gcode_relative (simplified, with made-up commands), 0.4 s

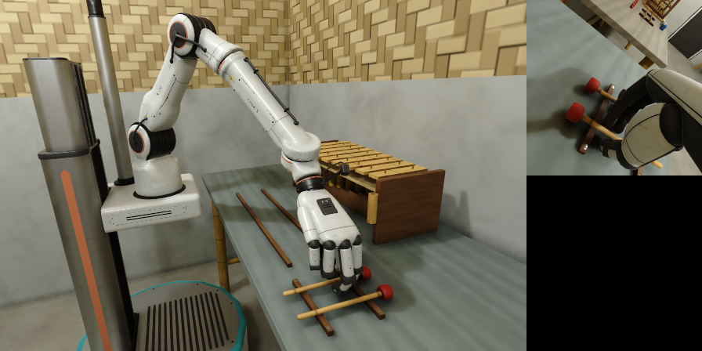R 420 -538 25, 0 0 -100, 1 -100 0, 19, tips 21 46 177, 34 86 178, 9 86 177, -14 57 94, -31 56 85. Base. Camera 111 -1031 434, 28 91 -29, 95 -31 -4

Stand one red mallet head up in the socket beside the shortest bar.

G91 G1 X0.0 Y0.0 Z0.0 A0.0 B0.0 C0.0 S0.0
M100 (thumb) 0.1 10.1 0.3
M100 (index) 0.0 -9.8 1.0
M100 (middle) 0.0 -9.2 0.9
